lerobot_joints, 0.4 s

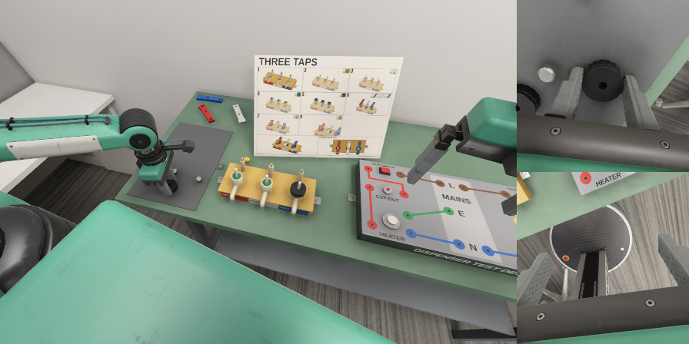R joints 114 45 -84 127 -63 97 -95, 395 -154 288, 0 0 -100, 0 -100 0, 110. L joints 96 95 -114 135 77 -78 -23, 337 423 18, -1 0 -100, -90 -43 1, 41. Torso joints 613. Base. Head 25 52. Camera 121 33 543, 55 26 -79, 43 -90 0
{"right_j1.pos": 113.8, "right_j2.pos": 44.9, "right_j3.pos": -84.2, "right_j4.pos": 127.1, "right_j5.pos": -62.8, "right_j6.pos": 97.3, "right_j7.pos": -95.1, "right_grip.pos": 100, "left_j1.pos": 95.8, "left_j2.pos": 95.0, "left_j3.pos": -113.7, "left_j4.pos": 135.4, "left_j5.pos": 77.0, "left_j6.pos": -78.1, "left_j7.pos": -22.7, "left_grip.pos": 37, "t1.pos": 613.3, "forward.pos": 0.0, "left.pos": 0.0, "turn_left.pos": 0.0, "pan.pos": 25.2, "tilt.pos": 52.0}

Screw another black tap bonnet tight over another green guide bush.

{"right_j1.pos": 113.7, "right_j2.pos": 44.9, "right_j3.pos": -84.2, "right_j4.pos": 127.1, "right_j5.pos": -62.8, "right_j6.pos": 97.3, "right_j7.pos": -95.2, "right_grip.pos": 100, "left_j1.pos": 96.5, "left_j2.pos": 93.8, "left_j3.pos": -112.3, "left_j4.pos": 136.2, "left_j5.pos": 78.5, "left_j6.pos": -79.5, "left_j7.pos": -15.7, "left_grip.pos": 28, "t1.pos": 613.3, "forward.pos": 0.1, "left.pos": 0.0, "turn_left.pos": 0.0, "pan.pos": 25.2, "tilt.pos": 52.0}
